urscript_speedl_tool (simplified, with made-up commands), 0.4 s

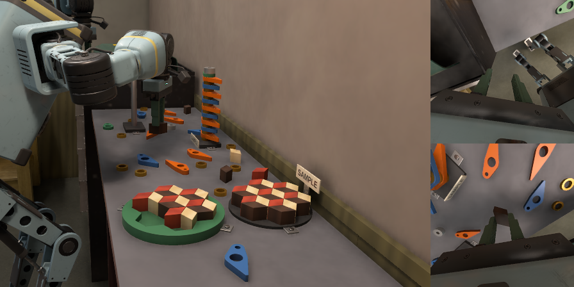R -149 305 1180, 0 100 1, -22 1 -97, 26. L -491 200 1642, 0 100 0, -32 0 -95, 43. Base. Camera 401, 1 30 95, 100 -5 0

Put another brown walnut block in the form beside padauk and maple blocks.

right: speedl(in_tool([0.063, 0.222, 0.000, 0.00, 0.01, 0.26]), a=5)
right: rq_move(203)
left: speedl(in_tool([0.000, 0.000, 0.000, 0.00, 0.00, 0.00]), a=5)
left: rq_move(155)
set_base([0.000, 0.000, 0.000])
